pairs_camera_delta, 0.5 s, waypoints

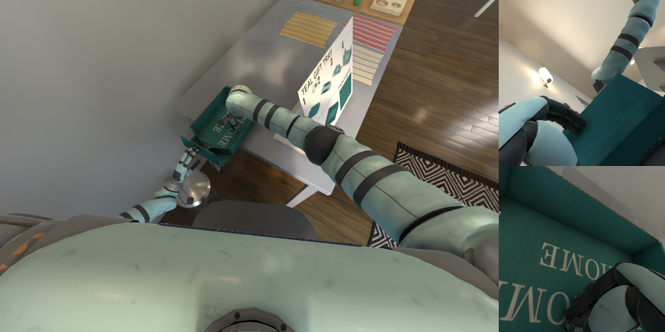R -63 -163 708, 11 58 81, -42 -71 56, 0, tips 10 29 103, 18 36 103, 4 38 103. L -199 -35 633, 51 -65 56, -14 58 80, 60, tips 12 -4 105, 18 -76 105, 3 -76 105. Base. Head 6 63. Camera 1400, -1 -39 -92

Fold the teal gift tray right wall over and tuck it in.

R: position x=+1 y=+4 z=+5 rotation rx=-0.1 ry=+0.1 rz=+0.0 thumb thumb_x=+1 thumb_y=+2 thumb_z=-1 index index_x=+1 index_y=+5 index_z=+2 middle middle_x=-1 middle_y=+3 middle_z=+1 | L: position x=+7 y=-11 z=+7 rotation rx=-0.1 ry=-0.1 rz=+0.1 grip=+1 thumb thumb_x=+0 thumb_y=+0 thumb_z=+0 index index_x=+0 index_y=+1 index_z=+0 middle middle_x=-1 middle_y=-2 middle_z=+1 | base forward=+0 left=+0 turn_left=+0.0
